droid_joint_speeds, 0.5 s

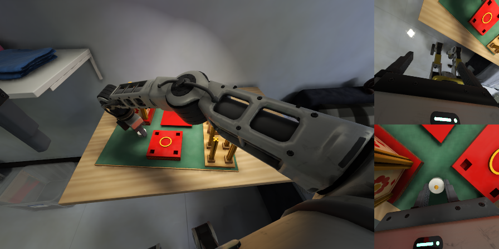R joints 85 -19 -120 30 -81 76 -70, 551 34 792, 12 -21 -97, -86 -50 0, 36. L joints 133 54 -96 126 -52 98 -107, 287 186 1089, 0 0 -100, 0 -100 0, 110. Torso joints 361. Base. Head -19 46. Camera 116 -27 1236, 66 -23 -72, -33 -94 0

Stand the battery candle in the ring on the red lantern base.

[0.18, 0.16, 0.03, 0.36, 0.04, 0.06, 0.33, 1.00, 0.00, 0.00, 0.00, 0.00, 0.00, 0.00, 0.00, 0.00, 0.000, 0.000, 0.000, 0.000, 0.00, 0.00]
